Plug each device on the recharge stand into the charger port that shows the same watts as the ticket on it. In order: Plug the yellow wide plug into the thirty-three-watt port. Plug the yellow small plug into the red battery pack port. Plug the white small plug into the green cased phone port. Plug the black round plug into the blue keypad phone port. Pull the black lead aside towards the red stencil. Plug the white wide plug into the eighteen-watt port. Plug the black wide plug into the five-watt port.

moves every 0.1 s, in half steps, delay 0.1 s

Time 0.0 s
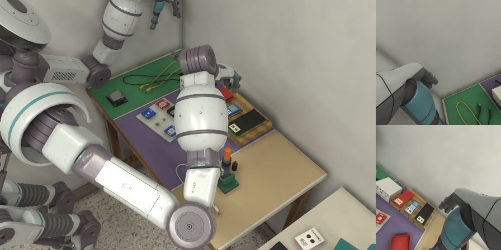C548 R525726486500600500573500568119t521486652i530630654m506630655e504727368 L475741626500600500428500431119t521513652i530370654m506370654e398778580

hold
Li499500500m500502500
Li497500500m500524498
Li494500500m500554482
Li493500499m502565454
Lm503545450
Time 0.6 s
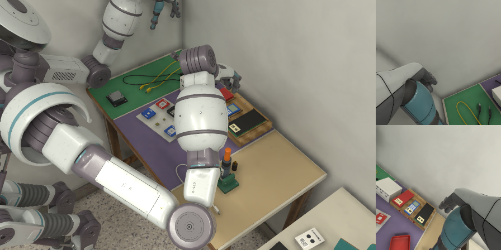C548 R525726486500600500573500568119t521486652i530630654m506630655e504727368 L475741626500600500428500431107t521514652i526370653m505400650e398778581

Lm502518466
hold
Lm500502492
Lm500501494
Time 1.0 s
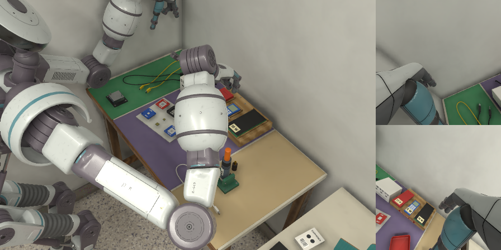C548 R525726486500600500573500568119t521486652i530630654m506630655e504727368 L475741626500600500428500431083t521514652i522374654m508445598e398778580

Ri499500500m500498500
Ri497500500m500476498
Ri494500500m501446482
Ri493500499m502435454
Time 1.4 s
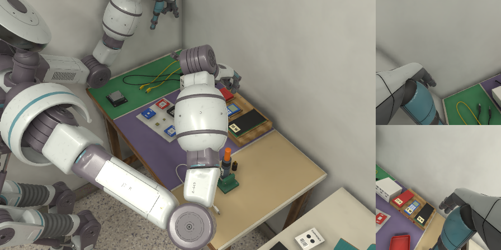C548 R525726486500600500573500568114t521486652i528629653m506613653e504727368 L475741626500600500428500431083t521514652i522374654m508446593e398778580

Rm502455449
Rm502482466
hold
Rm500498492
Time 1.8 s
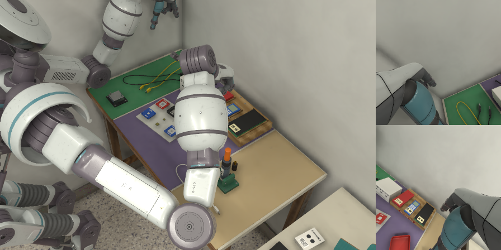C548 R525726486500600500573500568084t521486652i522626654m508556601e504727368 L475741626500600500428500431083t521514652i522374654m508446593e398778580

Ri500499500m500499494 Li500501500
R500496500t500503501i500496501 L500496500t500497501i500504501e489494517
R500490500t500507501i499494500 L500490500t500493501i500506500e471484540
R500490500t500510501i499494499 L499490502t500490501i499506499e469482541
